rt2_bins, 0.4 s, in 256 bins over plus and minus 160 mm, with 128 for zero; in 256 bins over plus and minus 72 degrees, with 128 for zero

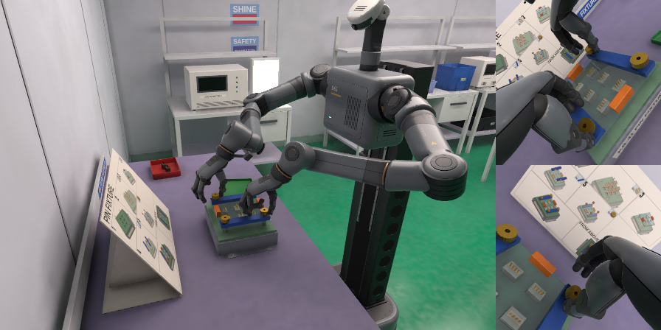R 635 27 962, 0 -1 -100, 99 10 -1, 47, tips 15 12 124, 26 75 125, 6 76 124, -13 40 67. L 520 162 962, 0 0 -100, -92 40 0, 46, tips 17 -12 124, 26 -75 125, 6 -75 125, -13 -40 66. Camera 862 952 1521, -32 -84 -43, -93 36 0

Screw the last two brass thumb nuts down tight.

0 145 131 129 128 128 128 157 128 131 128 128 128 128 128 128 128 128 128 128 143 122 128 128 128 128 156 128 125 128 128 128 128 128 128 128 128 128 128
